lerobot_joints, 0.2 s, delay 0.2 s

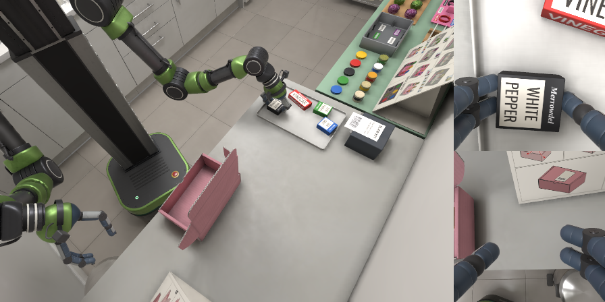R joints -1 36 104 56 -113 92, 664 -101 214, 49 22 -84, 38 -92 -2, 56, tips 0 -37 145, 12 36 146, -12 36 146. L joints 46 19 101 12 -80 146, 468 628 26, -5 20 -98, 97 25 0, 53, tips 0 36 145, 12 -34 146, -12 -34 146. Torso joints 556. Base. Camera 961 151 844, -46 21 -87, 55 83 -9
{"right_j1.pos": -0.6, "right_j2.pos": 35.5, "right_j3.pos": 104.5, "right_j4.pos": 55.8, "right_j5.pos": -113.3, "right_j6.pos": 92.3, "right_grip.pos": 44, "right_thumb_x.pos": 0.0, "right_thumb_y.pos": -36.7, "right_thumb_z.pos": 145.1, "right_index_x.pos": 11.5, "right_index_y.pos": 36.4, "right_index_z.pos": 146.4, "right_middle_x.pos": -11.5, "right_middle_y.pos": 35.9, "right_middle_z.pos": 146.5, "left_j1.pos": 46.2, "left_j2.pos": 19.4, "left_j3.pos": 100.7, "left_j4.pos": 11.9, "left_j5.pos": -80.1, "left_j6.pos": 145.8, "left_grip.pos": 42, "left_thumb_x.pos": 0.0, "left_thumb_y.pos": 35.5, "left_thumb_z.pos": 145.0, "left_index_x.pos": 11.5, "left_index_y.pos": -34.3, "left_index_z.pos": 146.4, "left_middle_x.pos": -11.5, "left_middle_y.pos": -33.9, "left_middle_z.pos": 146.3, "t1.pos": 555.8, "forward.pos": 0.0, "left.pos": 0.0, "turn_left.pos": 0.0}

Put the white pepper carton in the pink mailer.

{"right_j1.pos": -0.6, "right_j2.pos": 35.5, "right_j3.pos": 104.5, "right_j4.pos": 55.8, "right_j5.pos": -113.3, "right_j6.pos": 92.3, "right_grip.pos": 44, "right_thumb_x.pos": 0.0, "right_thumb_y.pos": -36.9, "right_thumb_z.pos": 145.1, "right_index_x.pos": 11.5, "right_index_y.pos": 36.5, "right_index_z.pos": 146.4, "right_middle_x.pos": -11.5, "right_middle_y.pos": 36.2, "right_middle_z.pos": 146.7, "left_j1.pos": 46.2, "left_j2.pos": 20.1, "left_j3.pos": 101.8, "left_j4.pos": 11.8, "left_j5.pos": -81.8, "left_j6.pos": 146.2, "left_grip.pos": 30, "left_thumb_x.pos": 0.0, "left_thumb_y.pos": 22.2, "left_thumb_z.pos": 142.6, "left_index_x.pos": 11.5, "left_index_y.pos": -23.6, "left_index_z.pos": 144.6, "left_middle_x.pos": -11.5, "left_middle_y.pos": -22.0, "left_middle_z.pos": 144.3, "t1.pos": 555.8, "forward.pos": 0.0, "left.pos": 0.0, "turn_left.pos": 0.0}
